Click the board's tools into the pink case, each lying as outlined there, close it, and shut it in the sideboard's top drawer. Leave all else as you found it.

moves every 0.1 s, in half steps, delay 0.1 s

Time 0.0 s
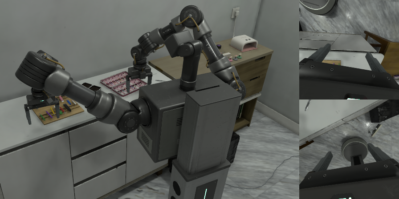C532 R500724622500600500589500545110e557619613 L397721543500600500411500455110e416628487

hold
R500498500 L500498500
R500492500e500492500 L500492500e500492500
R500484500e500484500 L500484500e500484500
R500474500e500474500 L502474499e500474500
R502468499e500468500 L502468499e500468500
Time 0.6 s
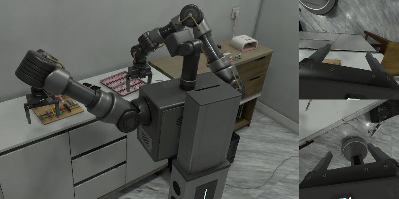C532 R500722622500600500589500545110e557618613 L397720543500600500411500455110e416627487

R500460500e500460500 L502460499e500460500
R500454500e500454500 L500452500e500454500
R500448500e502450499 L500446500e502450499
R502444499e503448497 L500444500e504448499
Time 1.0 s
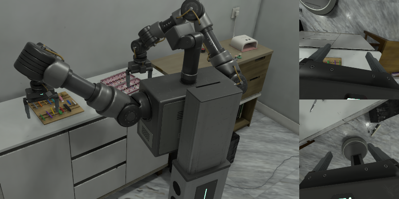C532 R500715622500600500589500545110e557610613 L397712542500600500411500455110e416619487

R502444499e503450497 L500446500e504450499
R502452499e502454499 L502452499e502454499
R500456500e500458500 L500456500e500456500
R500456500e500456500 L500456500e500456500
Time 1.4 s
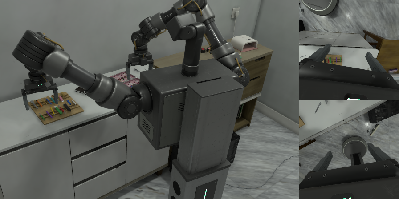C532 R500704621500600500589500545110e557600613 L397701542500600500411500455110e417609486

R500458500e498458501 L500458500e498458501
R500456500e500456500 L502456499e500456500
R500458500e498456501 L500456500e500456500
R501454502e500454500 L500454500e500454500
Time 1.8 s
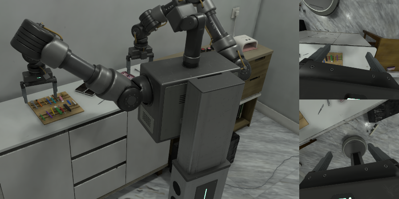C532 R500695621500600500589500545110e557592613 L397693542500600500411500455110e417601486

R502456499e500456500 L500456500e498456501
R500456500e500456500 L500456500e500456500
R500458500e500458500 L502458499e498458501
R500454500e500456500 L502454499e500456500
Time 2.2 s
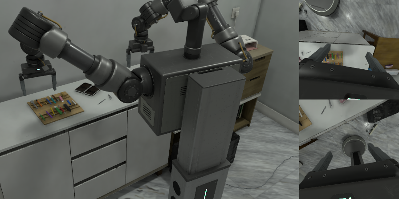C532 R500686621500600500589500545110e557582613 L397683542500600500411500455110e417592486

R502454499e500454500 L500454500e500454500
R502452499e500454500 L500452500e500452500
R502456499e500454500 L500454500e498454501
R500454500e500454500 L501454502e500454500
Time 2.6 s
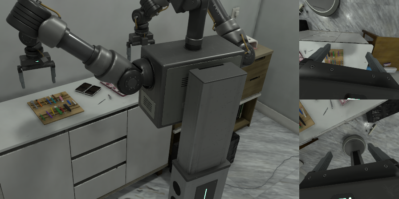C532 R500677621500600500589500545110e557573613 L397674542500600500411500455110e417582486

R500456500e498456501 L500456500e500456500
R500454500e500456500 L500454500e500454500
R500454500e500456500 L502454499e500454500
R500454500e500454500 L502454499e500454500
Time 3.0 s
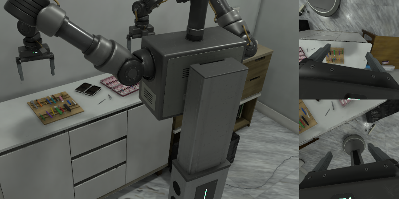C532 R500668621500600500589500545110e557564613 L397665542500600500411500455110e417573486

R501454502e500454500 L502454499e500454500
R502458501e500456500 L500456500e498456501
R500456500e500456500 L500456500e500456500
R500456500e500456500 L500456500e500456500
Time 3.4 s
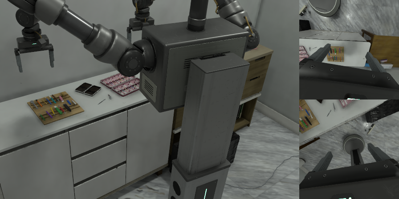C532 R500659622500600500589500545110e557555613 L397656542500600500411500455110e417564486

R500454500e500456500 L500456500e500456500
R502456499e500456500 L500456500e500456500
R502456499e500456500 L502456499e500456500
R500458500e500456500 L502456499e500456500
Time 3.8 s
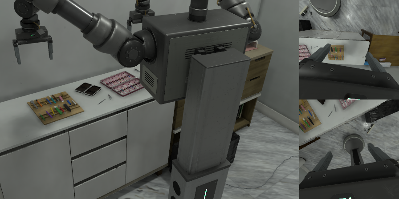C532 R500650622500600500589500545110e557546613 L397647542500600500411500455110e417555487

R500460500e499458502 L500460500e498458501
R500468500e495462504 L500468500e494462502
R500476500e497470503 L501476502e494472502
R500484500e498482501 L501484502e498482501
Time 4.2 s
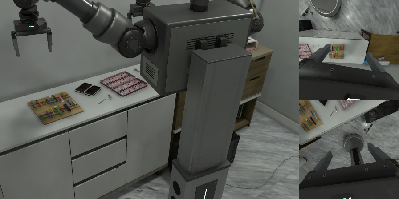C532 R500642622500600500589500545110e557538613 L397640542500600500411500455110e416547487

hold
hold
L502496499
hold
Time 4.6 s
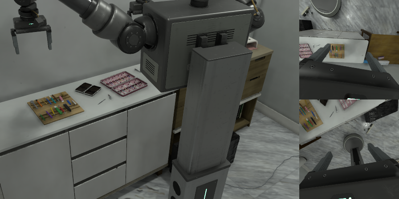C532 R500641621500600500589500545110e557536613 L397638543500600500411500455110e416545487

hold
hold
B503500500
B513500500
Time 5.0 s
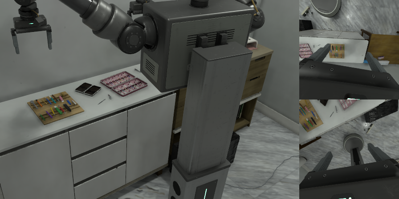C532 R500640621500600500589500545110e557536613 L397637542500600500411500455110e416545487

B528500500
B543500499
B553500499
B558500499
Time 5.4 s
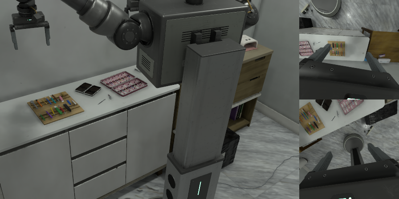C532 R495640632500600501589500545110e552536623 L392637553500600501411500455110e411545496

B556500500
L503498495 B552500499
B542500500
B528500500
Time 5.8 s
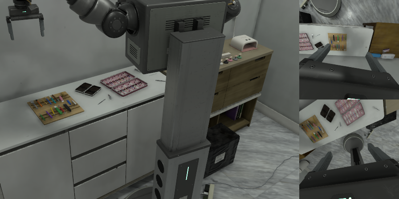C532 R483641655500600499590500545110e542536644 L380638577500600500410500456110e401545518

B512500499
B502500494
B499500486
B500500474
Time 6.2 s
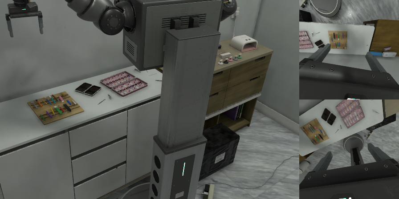C532 R482640660500600500590500544110e539536650 L379638582500600500410500456110e397545525

R503500503 L502498506 B500500463
B500500453
B500500445
R505500503 L503500503 B500500438
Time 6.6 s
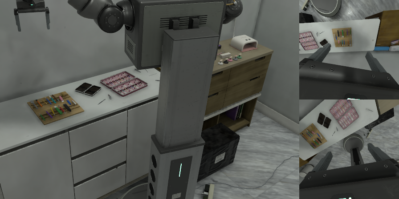C532 R495640665500600500594500533110e548536650 L383638600500600500406500467110e395545539

B500500431
B499500426
L504498499 B499500422
B500500419
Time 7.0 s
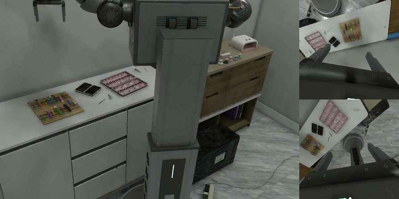C532 R518640670500600500599500513110e567536645 L395637630500600500401500487110e394545568

R501502504 L501500504 B501500418
B500500419
B500500422
B500500425
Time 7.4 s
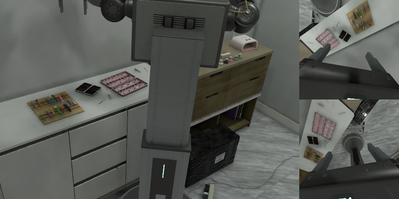C532 R546641672500600500599500489110e586536636 L416638663500600500401500511110e400545601

B500500430
B500500437
R498498499 L498500499 B500500443
B500500452
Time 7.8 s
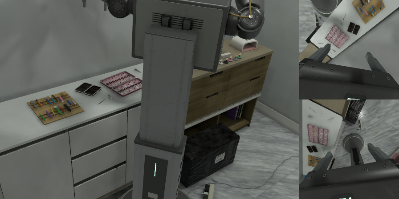C532 R569640667500600500595500469110e602536623 L440637684500600500405500531110e412545629

L498500499 B500500463
R498500499 B500500473
B500500483
R496498499 L494500495
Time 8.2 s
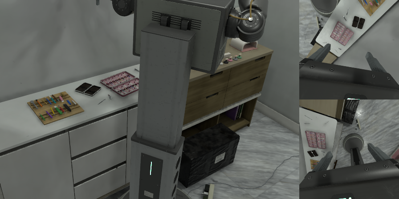C532 R580640664500600500591500459110e609536615 L453637693500600500409500541110e421545643

L495500497
hold
R498500501
hold
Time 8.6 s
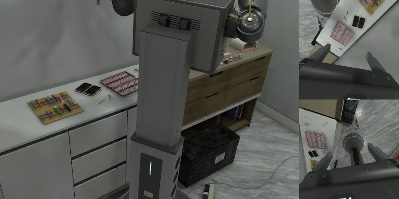C532 R579640663500600500591500459110e609536614 L453638693500600500409500541110e422545644

hold
hold
hold
hold
L494508495500504500460
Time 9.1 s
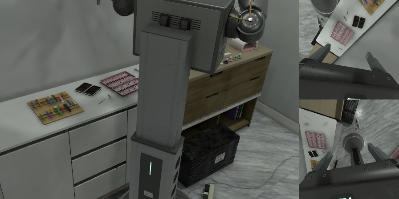C532 R580640664500600500591500459110e609536614 L454637693500600500409500541110e422545644

L489520491500508500460
L478538484500514500460
L467554474500520500460
L454574466500528500460
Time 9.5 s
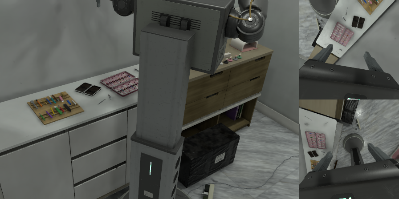C532 R580640664500600500591500459110e609536614 L451641692500600500411500546090e419547643

L447586462500532500460
L446592458500534500460
L446592458500536500468
L446590458500536500500e465546481
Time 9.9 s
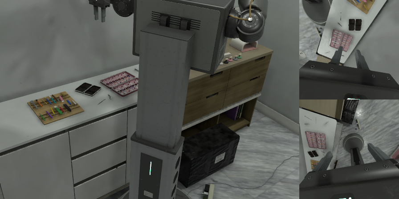C532 R579640664500600500591500459110e609536614 L441658684500600500423500563033e409559640

L446590458501536502500e475536485
L445590456501536502500
L446592458501536502500
L446590458500534500500
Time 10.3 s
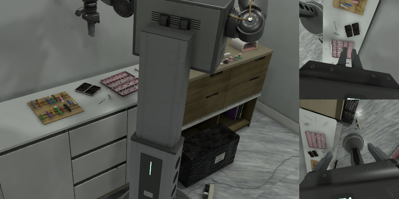C532 R579640664500600500591500459110e609536614 L431676676500600500441500581015e403568637

L446590458500534500500
L444590458500534500500
L444590460502536501500
L446592458502536501500
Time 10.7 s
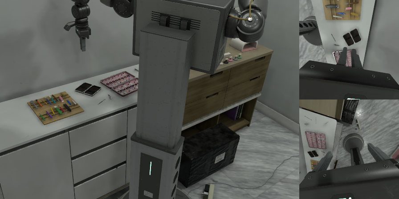C532 R579640664500600500591500459110e609536614 L420695668501600499462501593015e400575636

L446590458500536500500
L443592457500536500500
L444590458500536500500
L446590458501534502500
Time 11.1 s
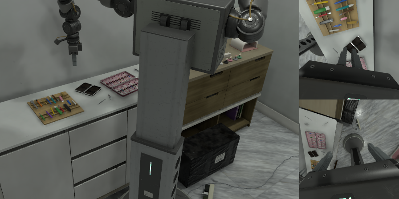C532 R579640664500600500591500459110e609536614 L408713659501600500486500599015e398585639

L446590458501534502500
L443588457502536501500
L438582454502540499500
L432572447500544500500
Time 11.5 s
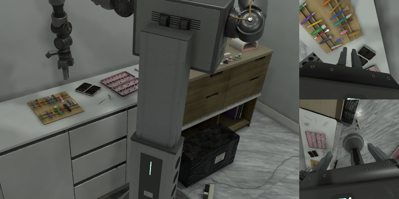C532 R579640664500600500591500459110e609536614 L397732651500600500511500599015e397600640

L424562441501550502500
L419548439501552502500
L414540436500554500500
L414534436500554500500
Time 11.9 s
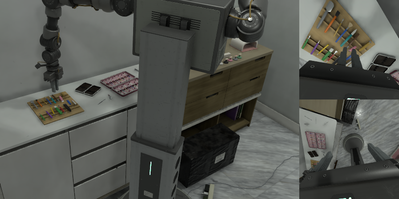C532 R579640664500600500591500459110e609536614 L382745640500600500543500590015e397614639

L415534434502554499500
L424530441502550501500
L435526451501542502500
L452518466501530502500
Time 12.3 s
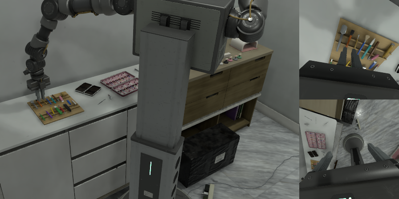C532 R579640664500600500591500459110e609536614 L366752627501600500573500568015e398627632

L470512478501518502500
L486506489501508502500
hold
L500500500500500500500
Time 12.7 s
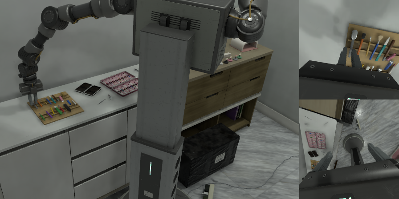C532 R579640663500600500591500459110e609536614 L359755622500600500583500556015e398635627

hold
hold
L506500498500498500500
L510500499500494500500
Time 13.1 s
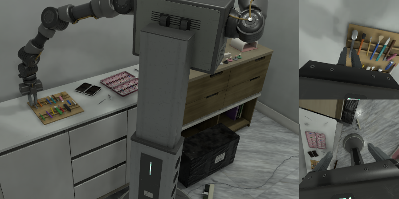C532 R579640664500600500591500459110e609536614 L359755622500600500583500556015e398635627

L511502501500492500500
L509504503500492500500
L507506502
L502510499
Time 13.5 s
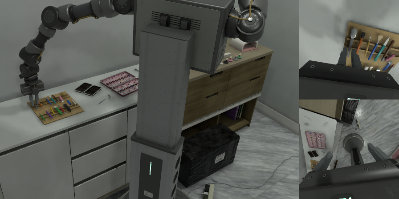C532 R579640664500600500591500459110e609536614 L361755622500600500580500560015e398634627

L500512500
L502514499
L500510500
hold
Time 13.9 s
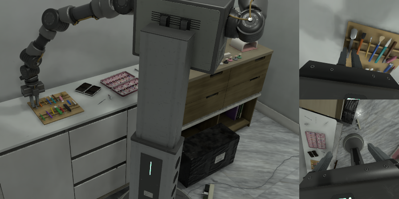C532 R579640664500600500591500459110e609536614 L361758622500600500580500560015e399636627

hold
hold
L500500500500500500485
hold
hold
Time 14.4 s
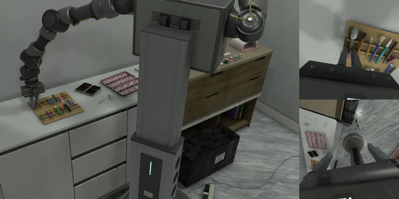C532 R579640664500600500591500459110e609536614 L361758622500600500580500560008e399637626

hold
L500492500
L502480499
L517468509
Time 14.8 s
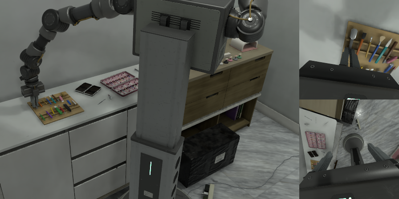C532 R579640664500600500591500459110e609536614 L361757622500600500580500560007e399637626

L549466523
L579470539500498500500
L598476548500496500500
L608482553
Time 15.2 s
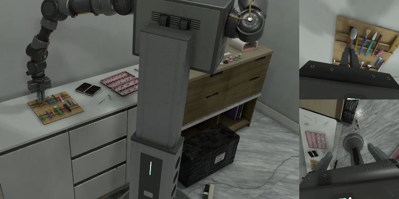C532 R579640663500600500591500459110e609536614 L371752627499600500579500561007e398626633

L612490552499498498500
L612496552499498498500
L609498551499496498500
L608498553
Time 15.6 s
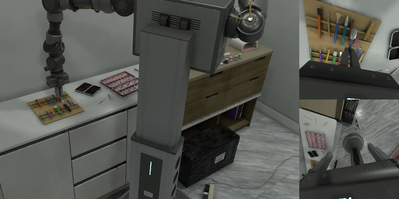C532 R579640664500600500591500459110e609536614 L393750638500600500578500563007e398617639

L608500553500496500500
L610502555
L610500555500496500500
L610500553
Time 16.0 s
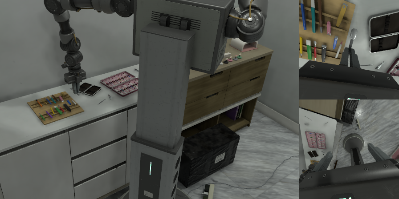C532 R579640664500600500591500459110e609536614 L415750649500600500576500564007e399618641

L610500553
L610500553498498501500
L608500553498496501500e536550535
L608500553500496500500e541550540
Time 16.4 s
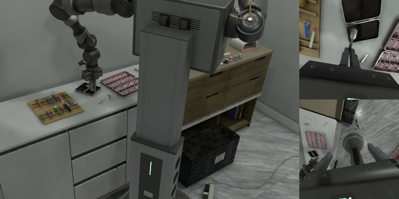C532 R579640663500600500591500459110e609536614 L437750660500600500575500566007e403626646

L608500553500496500500
L610500553
L610500553500496500500
L610504553
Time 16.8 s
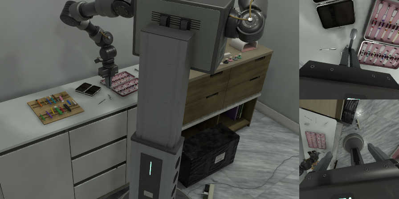C532 R579640664500600500591500459110e609536614 L458750670500600500574500568007e413637654

L610510553
L603516551501498502500
L597522546500496500500
L575526536
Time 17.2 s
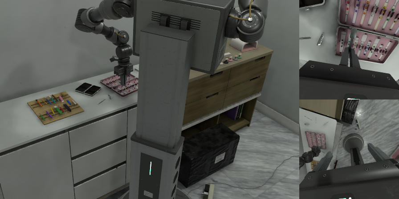C532 R579640664500600500591500459110e609536614 L479752681500600500572500569007e428648663

L546526522
L519520509
hold
hold
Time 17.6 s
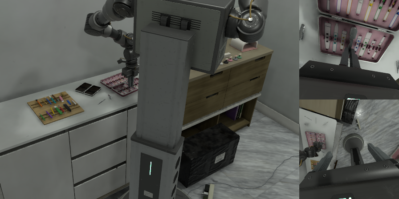C532 R580640664500600500591500459110e609536614 L488757685500600500572500570007e438654666

hold
hold
L499508502
L497516503
